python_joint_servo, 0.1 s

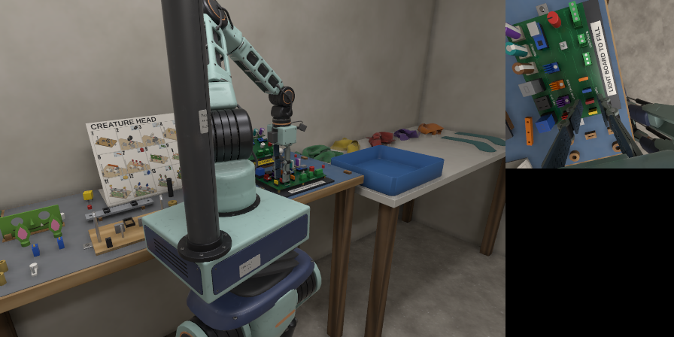R joints 26 43 -49 110 44 48 1, 235 -418 58, 0 -1 -100, -99 17 0, 35. Torso joints 394. Base. Camera -460 376 448, 69 -65 -33, -69 -72 -3
arm.servo_j([0.461, 0.752, -0.851, 1.915, 0.771, 0.831, 0.012])
arm.gripper.move(0.035)
torso.move(0.394)
base.move(0.000, 0.000, 0.000)

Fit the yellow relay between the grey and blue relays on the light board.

arm.servo_j([0.392, 0.665, -0.902, 1.954, 0.707, 0.861, 0.041])
